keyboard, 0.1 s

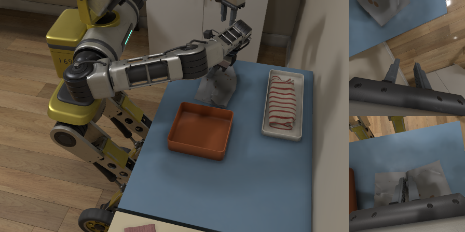R 120 890 1054, -42 91 8, 18 0 98, 9. L 199 807 1271, 0 100 0, -64 0 77, 34. Base. Camera 939, -1 73 69, 100 1 0

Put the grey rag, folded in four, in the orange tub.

R> x4
